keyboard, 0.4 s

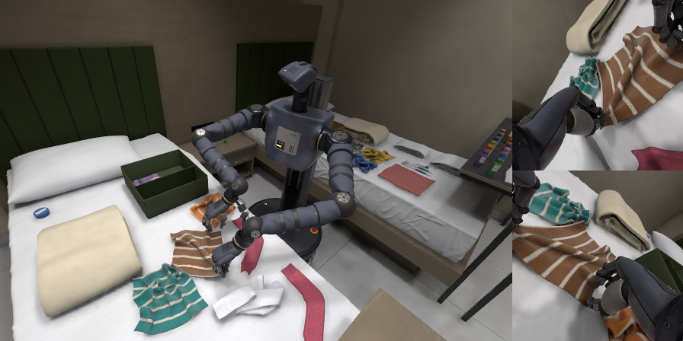R -118 803 727, 0 100 0, -94 0 -35, 32, tips 15 23 125, 21 70 125, 4 70 125, -13 70 121, -27 72 110. L -63 801 530, 3 99 -10, 98 -1 18, 0, tips 17 -39 125, 22 -53 126, 5 -49 126, -13 -47 122, -28 -49 110. Base. Camera 1437, 4 56 83, 100 -7 0

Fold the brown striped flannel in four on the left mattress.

R> f15 x1
